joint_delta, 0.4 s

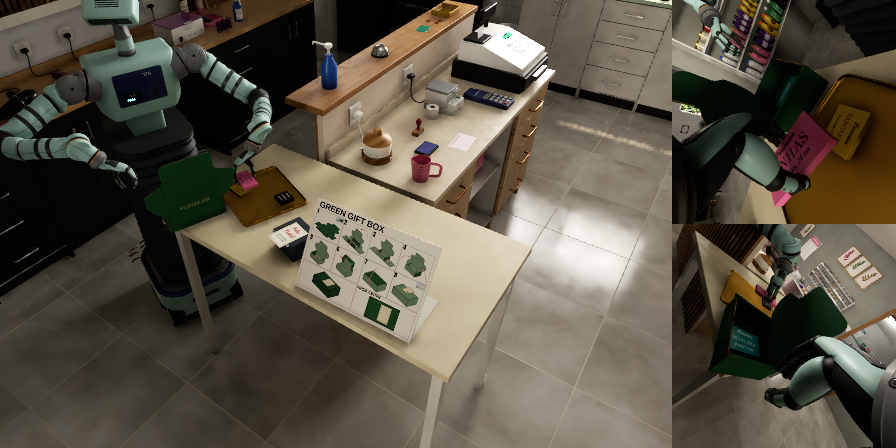R joints 28 72 -33 129 83 -54 14, 402 -194 1035, 17 9 -98, 56 81 17, 26, tips 13 20 105, 18 59 105, 3 58 105. L joints 37 45 -28 89 107 -85 -45, 501 202 958, 25 -1 -97, 5 100 1, 52, tips 13 -6 105, 18 -70 106, 4 -71 105. Torso joints 342. Base. Camera 2054 -368 2113, -64 40 -65, 55 84 -2

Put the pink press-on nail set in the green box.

R501498499496502500497500t500500500i500500500m500500500 L468508477665437515652485t501488500i500508500m500504500 B500500500
